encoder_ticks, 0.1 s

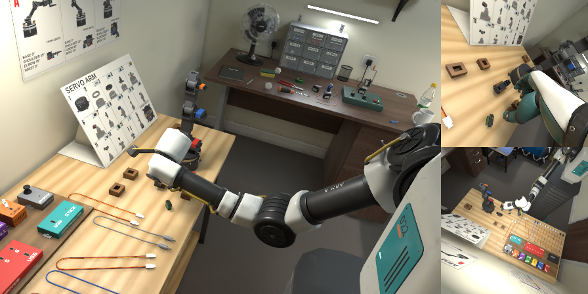R joints 30 10 71 -30 -81 56, 547 -423 109, -6 -13 -99, 47 -88 9, 40, tips 15 9 125, 15 85 126, 6 44 74, -10 40 66, -21 39 60. Torso joints 351. Base. Camera 263 329 758, 15 -82 -55, -94 -29 17
2394,2163,2850,1709,1123,2685,40,15,9,125,15,85,126,6,44,74,-10,40,66,-21,39,60,351,0,0,2048

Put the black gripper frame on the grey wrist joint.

2405,2189,2841,1746,1135,2783,52,15,-1,124,15,94,125,6,44,74,-10,40,66,-21,39,60,351,0,0,2048
